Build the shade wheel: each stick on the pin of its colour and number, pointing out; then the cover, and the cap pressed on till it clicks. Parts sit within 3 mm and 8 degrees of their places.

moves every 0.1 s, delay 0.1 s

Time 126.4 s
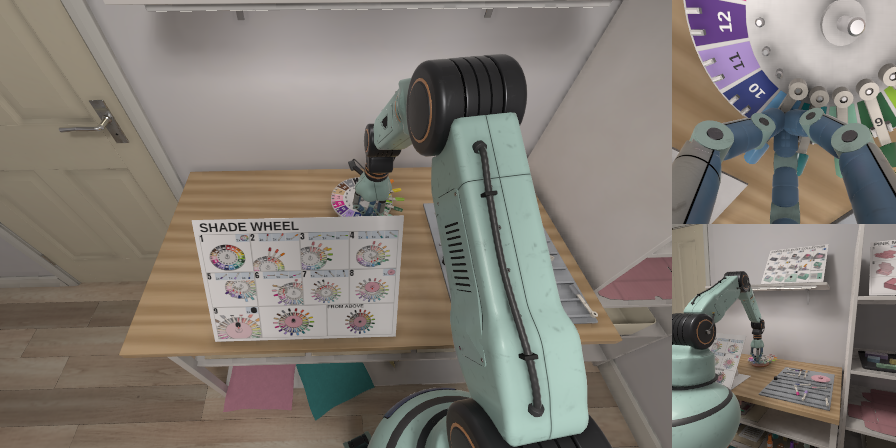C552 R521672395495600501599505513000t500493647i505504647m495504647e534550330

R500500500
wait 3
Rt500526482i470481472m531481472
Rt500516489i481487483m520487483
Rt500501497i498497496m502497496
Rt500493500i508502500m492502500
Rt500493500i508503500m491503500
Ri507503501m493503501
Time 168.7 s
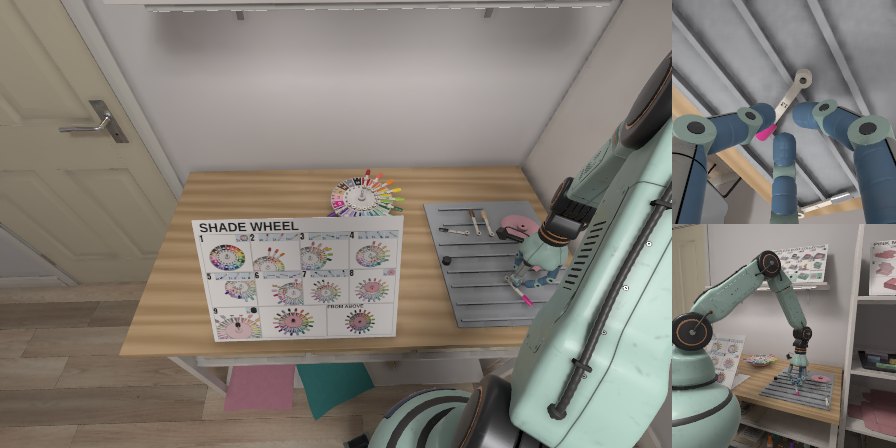C552 R613674342498599487587509549016t500484646i514508647m486508646e583540313

hold
R499502501501500499500
R498505502503500498500
R498509503505500498500
R498511503505500497500
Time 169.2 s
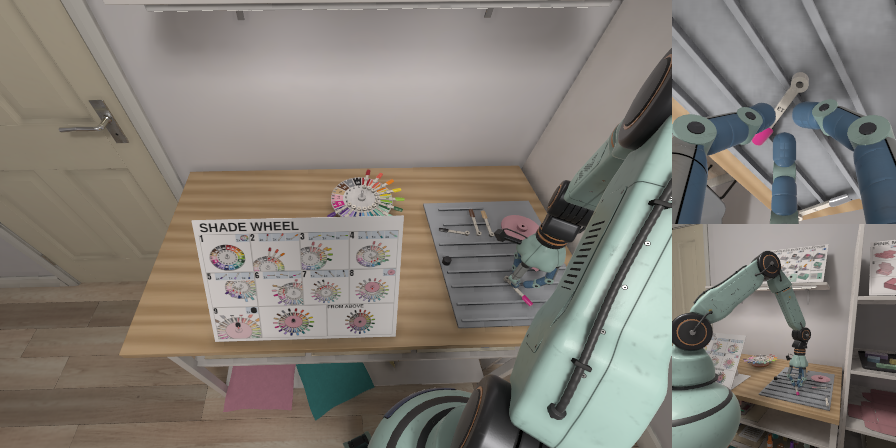C552 R612676343500600491587505549016t500484646i514508647m486508646e583540313

R499510502503500498500
R499507501
R500504500501500500500
hold
hold
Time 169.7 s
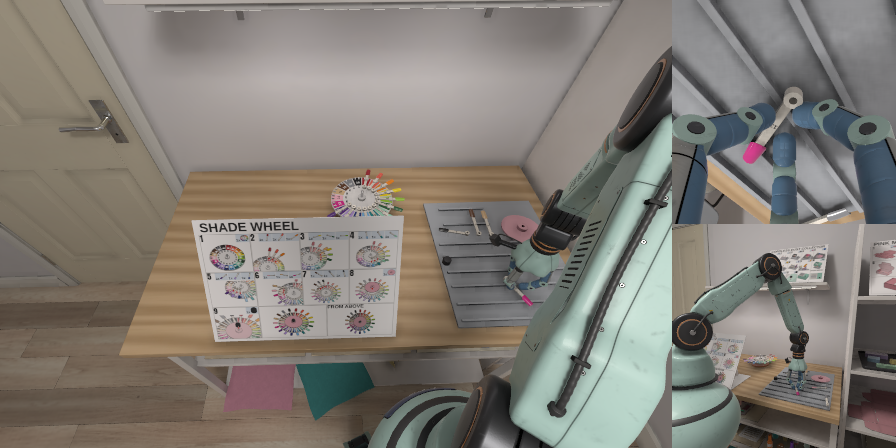C552 R612680344502600494587502549016t500484646i514508647m486508646e583541314

Rt500505500i495498500m504497500
hold
Rt500505500i495497500m504497500
Rt500505500i495497500m504497500
Rt500501500i495497500m505497500
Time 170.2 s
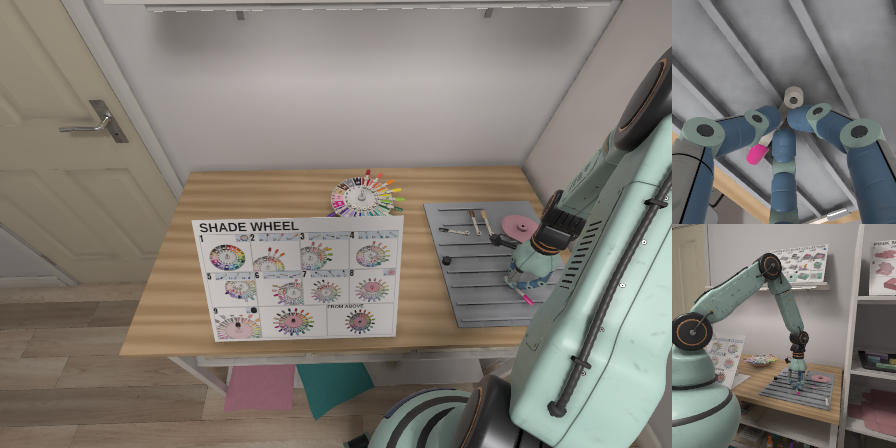C552 R612680344502600494587502549006t500489647i509506647m490506647e583541314

Ri494497499
Rt500501499i497498498
Rt500508497i491494494m507496495
Rm507496495
hold
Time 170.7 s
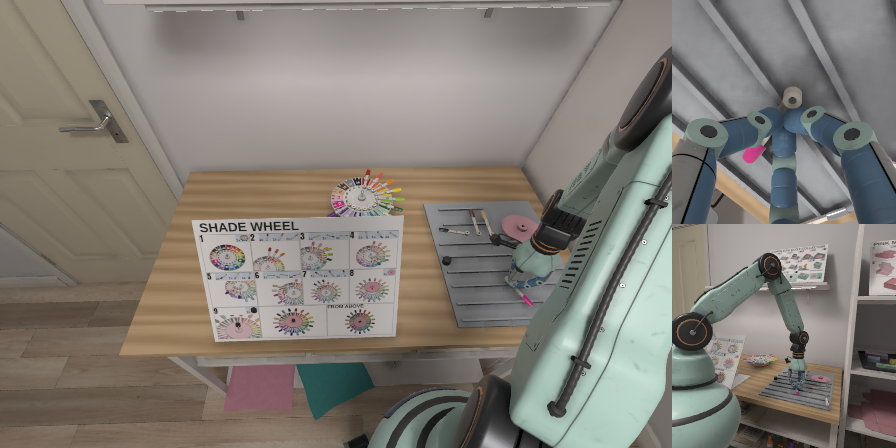C552 R612679344502600494587502549000t500492646i506504647m494504646e583541314

Rt500506497i491494495m508495495
Rt500507496i490494493m509494494
R500500500t500508496i489493493m510494493
R500497500i488492492m511493492
R500493500t500509495i487492492m512492492
R500488500t500510494i486491490m513492491
R500486500t500511494i485491490m514491491
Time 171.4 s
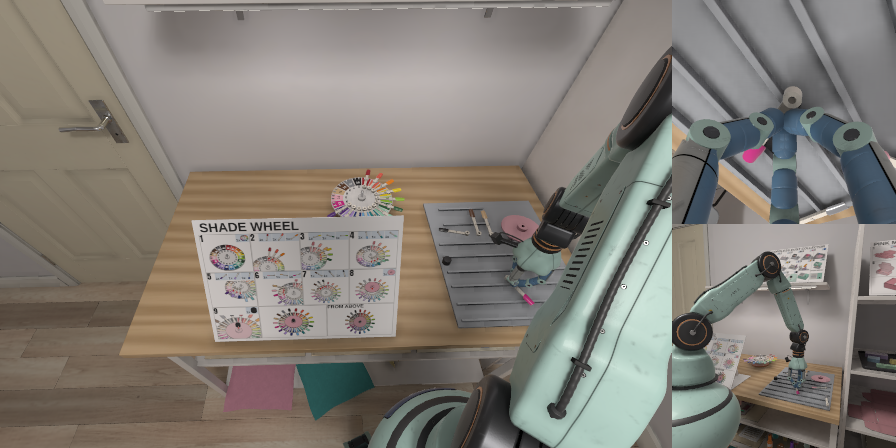C552 R612677344502600494587502549000t500492646i506504646m494504646e582539313

R500491500t500512493i484490489m515491490
R500497500t500513493i483490488m516490489
Rt500514492i482489487m517490488
Rm518489487
R500499500t500515491i481488485m519489486
R498495501500501500500t500516490i480487484m519488485
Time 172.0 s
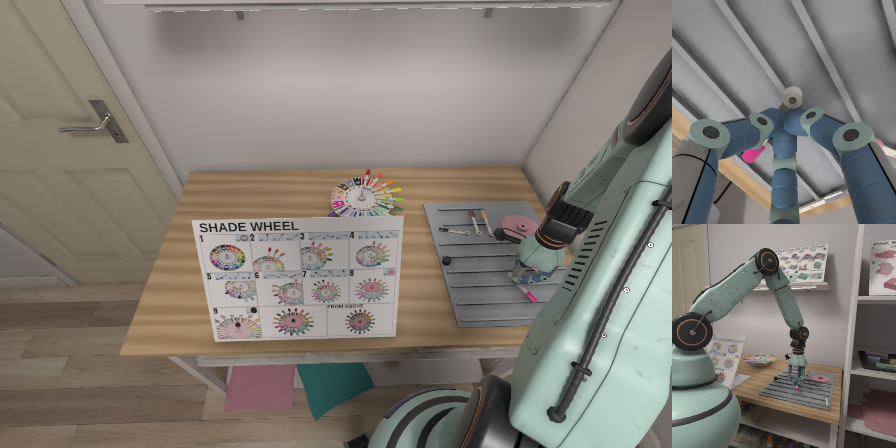C552 R612674344502600494587502549000t500492646i505504646m494504646e581538311

R493490503500503500500t500517490i479487483m520488484
R483486510500508500500t500518489i478486482m521487483
R472483517501513500500i477486482m522487483
R461484522501518501500t500519488i476485481m523486482
R453486527501522501500t500520487i475485479m524486480
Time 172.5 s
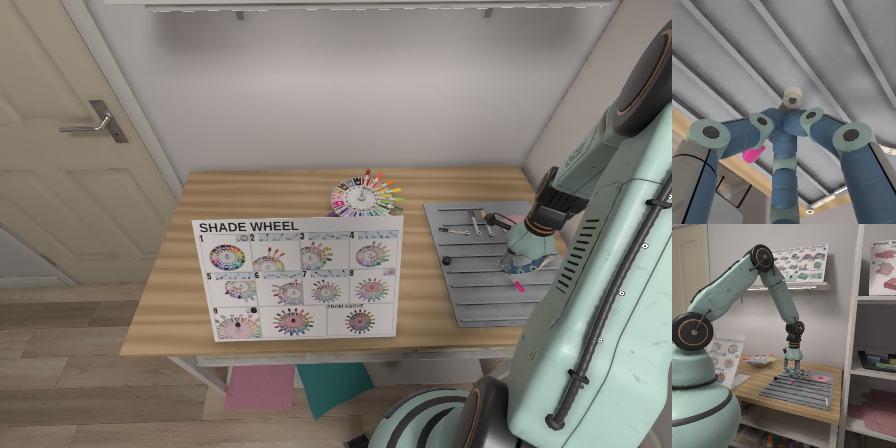C552 R600667351500600495595501531000t500492646i505504646m495504646e573533311

R449489529500524502500t500521487m524485480
R448492530500524502500t500521486i474484477m525485478
R448494530501524502500t500522485i473483476m526484477
R448495530501525502500t500523485i472483475m527484476
R449497530500525502500t500523484i472482474m528483475
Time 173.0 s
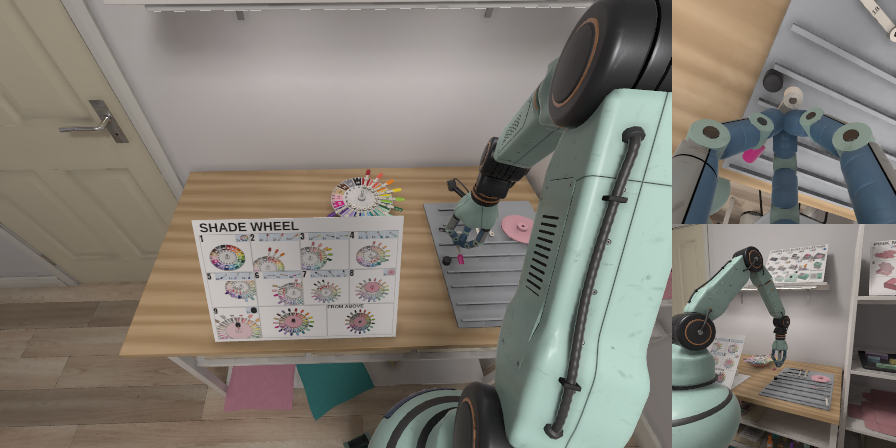C552 R571662367496600496599504486000t500492646i505504646m495504646e558533315

R448499530500525502500t500524483i471482473m528483474
R447500530500525503500t500525483i470482472m529482473
R447501530500525503500t500525482i470481471m529482472
R448502530499524502500
R448502530499524502500
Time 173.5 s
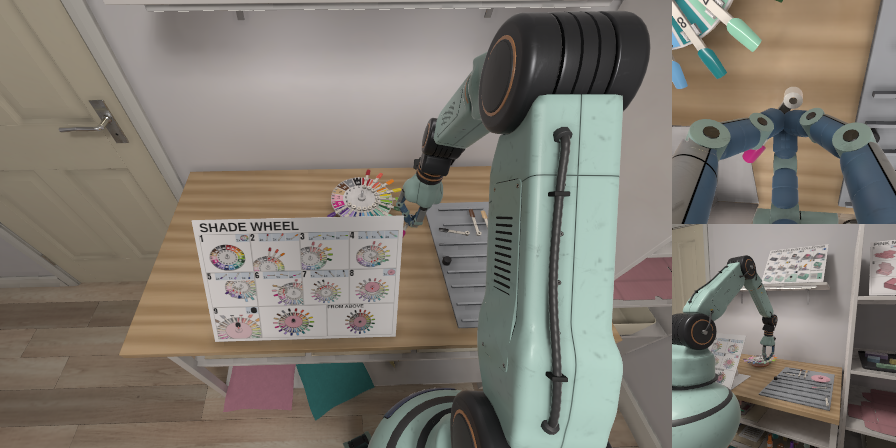C552 R542662384491600497581506442000t500493646i505504646m495504646e546539322

R448503531499525503500
R448504530499525503500
R449506530499525503500
R450507529499524503500
R456508525499520503500
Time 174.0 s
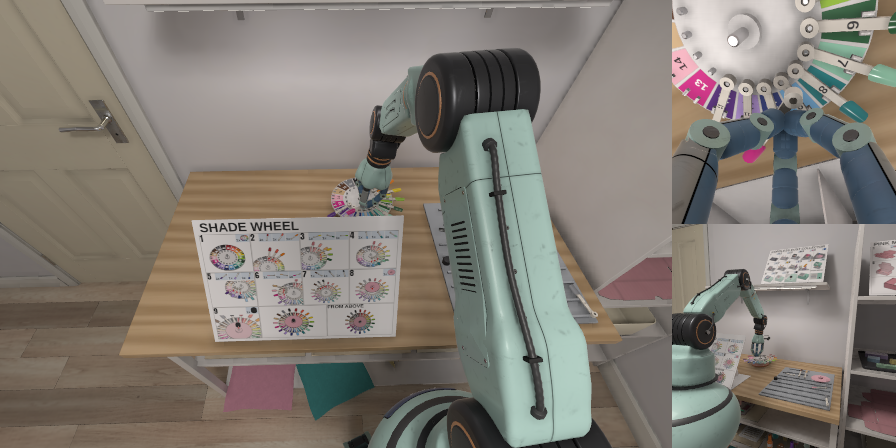C552 R513664400486599499546506412000t500493646i505504646m495504646e533551330

R464509521499517502500
R477509514499512501500
R489508507500506501500
R496505503
R499502501
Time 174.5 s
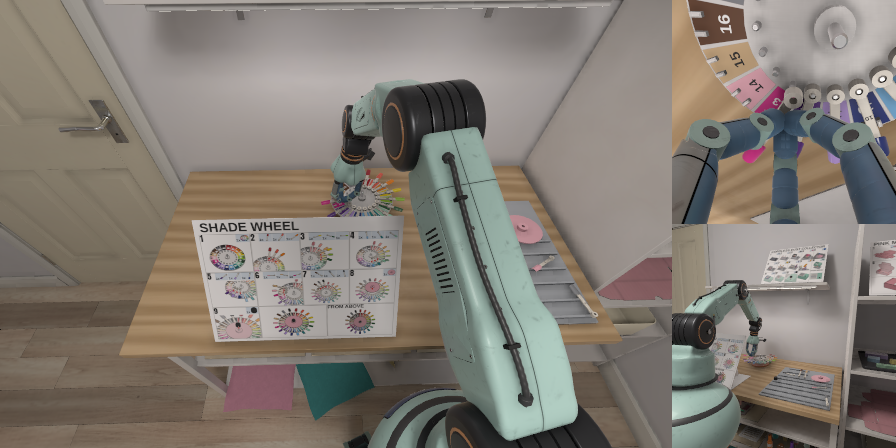C552 R502669406484599500529505404000t500493646i505504646m495504646e528560334

hold
hold
R501502501498500500500
R501503501496500499500
R500503501
R499503501
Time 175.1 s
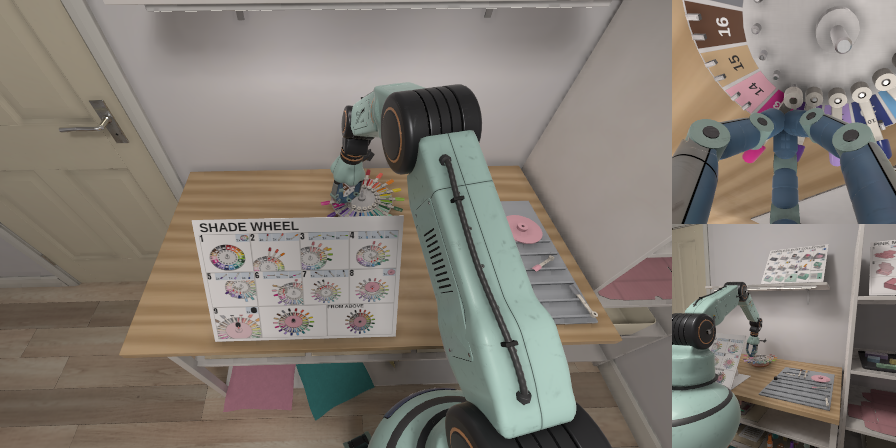C552 R502670407485599497529502404000t500493646i505504646m495504646e528562335

R500503500
R500504500
R500505500
R500505500
hold
